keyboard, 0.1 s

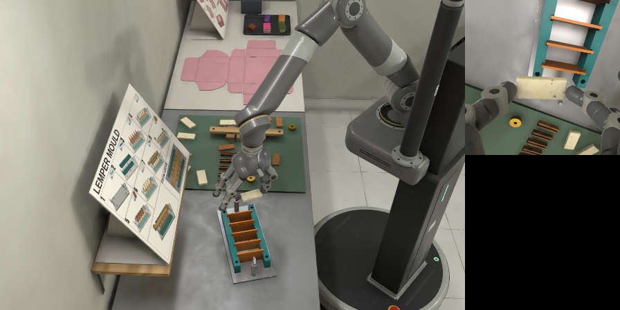R 35 1137 1067, -2 100 0, -94 -2 -33, 62, tips 0 -45 176, 30 100 174, 0 40 178, -30 101 174. Base. Camera 1269, -1 68 74, 100 2 0

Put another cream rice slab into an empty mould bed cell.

> a4 f5 s26 e2 x15
